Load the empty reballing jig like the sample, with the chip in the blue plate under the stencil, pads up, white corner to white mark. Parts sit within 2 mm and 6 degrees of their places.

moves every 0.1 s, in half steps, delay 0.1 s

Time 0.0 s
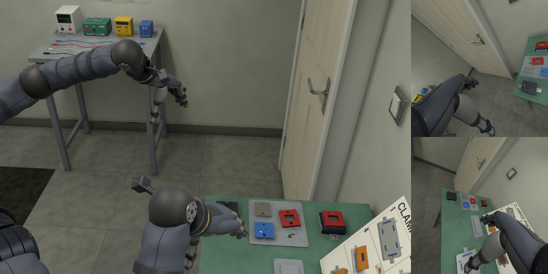C536 R501658377500600500568500573096t515488623i521606624m504606625r487607622l472604602e466662301 L475645480500600500432500426096t515512623i521394624m504394625r487393622l472396602e387626488

hold
B505500506
B517500521
R502500505 L500502506 B531501539
R505502515 B540502551
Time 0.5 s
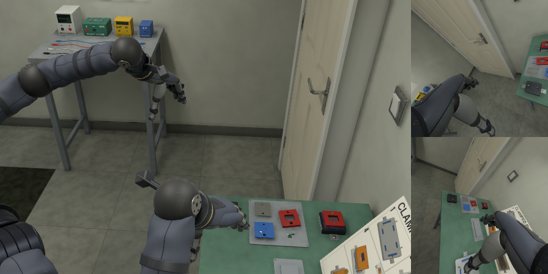C536 R505658388500600501564499577096t515488623i521606624m504606625r487607622l472604602e475662313 L473644490500600501437501423096t515512623i521394624m504394625r487393622l472396602e385626494

B541502552
R498500508 B533501540
B518500521
R492496482 L493490480
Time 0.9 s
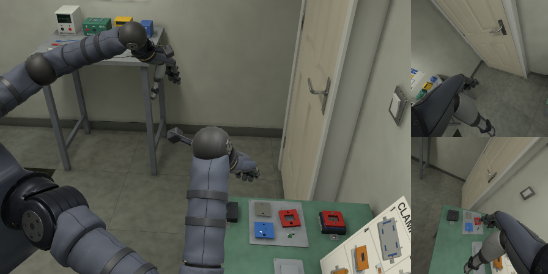C536 R514659421499600499554501584096t515488623i521606624m504606625r487607622l472604602e492662338 L469646518500600499446499416096t515512623i521394624m504394625r487393622l472396602e381626508

R492496474 L493488475
hold
hold
hold
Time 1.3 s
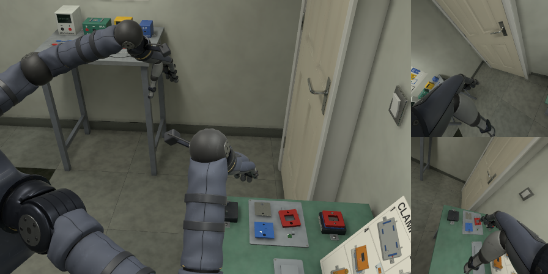C536 R512658416500600501554499584096t515488623i521606624m504606625r487607622l472604602e491662337 L468643513500600500446501416096t515512623i521394624m504394625r487393622l472396602e381626507

hold
hold
hold
hold
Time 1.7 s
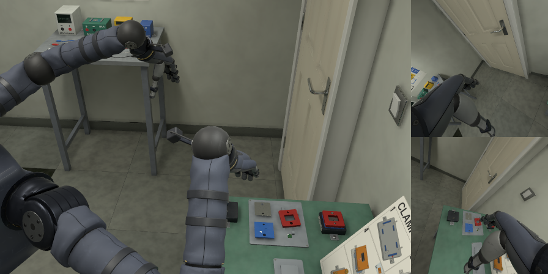C536 R513659418500600500554500584096t515488623i521606624m504606625r487607622l472604602e491662338 L469645515500600500446500416096t515512623i521394624m504394625r487393622l472396602e381626507

L501502503
hold
Rr500497501
Ri501500500m501500500r500476499l501488505
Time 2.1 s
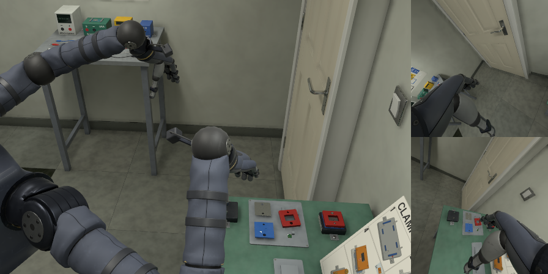C536 R513659418500600500554500584096t515488623i521606624m504606625r487607622l472604602e491662337 L469645515500600500446500416096t515512623i521394624m504394625r487393622l472396602e381626507

Ri502500500m502500500r501442481l505457504
Rr502440455l507437481
Ri502500500r502461451l505449456
Rr501488467l503477458
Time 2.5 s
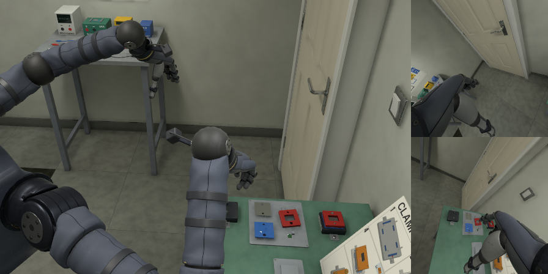C536 R513659418500600500554500584096t515488623i523606624m506606625r489544591l477549597e491662337 L469645515500600500446500416096t515512623i521394624m504394625r487393622l472396602e381626507

Rr501499488
Rr501500497l500502493
R502502501500502500500t500505501i500491501m500494500r500501495l500501495
R506512506500506500500t500512501i500485501m500488500
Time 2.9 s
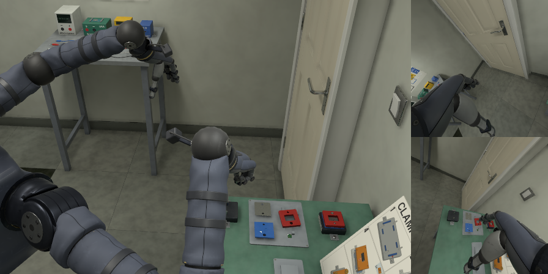C536 R513659418500600500554500584096t515488623i524605624m506606625r490540570l478539563e491662337 L469645515500600500446500416096t515512623i521394624m504394625r487393622l472396602e381626507

R514526512500514500500i500486500m500488500
R524546523500526500500t500513500i500489500m500488500r500500499
R535564531500536500500t500506500i500495500m500490500
R543576538501542498500t500507500i500497500m500495500
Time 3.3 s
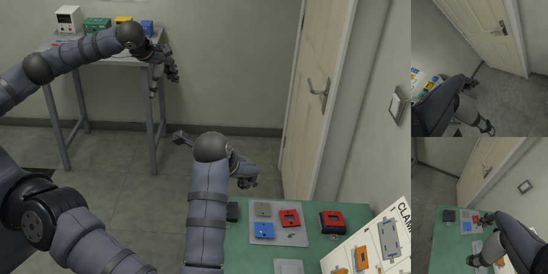C536 R518668422500600500568500573070t515504624i524587625m506589625r490540566l478539560e491662337 L469645515500600500446500416096t515512623i521394624m504394625r487393622l472396602e381626507

R545582542501546498500t500503500m501500500
R547584543501546498500t500510500i500495500m500497500r500500499l501500499
R547586543501546498500t500502500i500499500m500499500r501500500l501500500
R547586543501548498500i500501500m500498500r501500500
